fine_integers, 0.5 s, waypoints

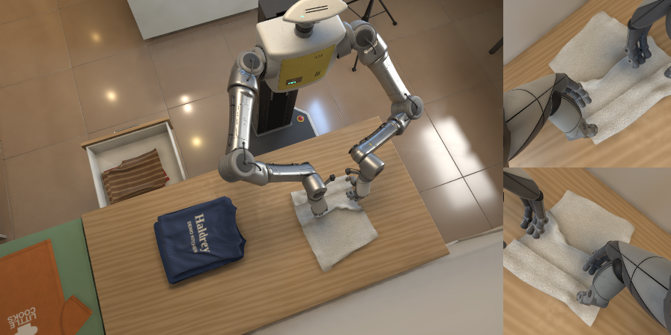R 572 -81 871, -44 8 -89, 89 9 -44, 46, tips 14 20 134, 25 82 135, 6 82 135, -12 82 131. L 567 81 870, -44 -9 -89, -90 8 44, 46, tips 14 -20 134, 25 -82 135, 6 -82 135, -11 -83 132. Base. Camera 859 -488 2459, -31 11 -94, 33 94 0
57204,-8067,87103,-18586,-19926,3507,4550,1361,2029,13401,2487,8188,13545,642,8212,13496,-1153,8249,13134,56721,8107,86979,18660,-19839,-3492,4589,1352,-1980,13403,2499,-8199,13531,649,-8178,13484,-1144,-8254,13155,0,0,0

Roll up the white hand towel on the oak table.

55814,-8565,88281,-19932,-21679,940,4746,1354,1902,13400,2485,8275,13541,635,8292,13493,-1150,8336,13129,55355,6756,88142,20000,-21554,-929,4776,1346,-1853,13402,2496,-8287,13528,639,-8242,13475,-1141,-8342,13151,-6,1,1
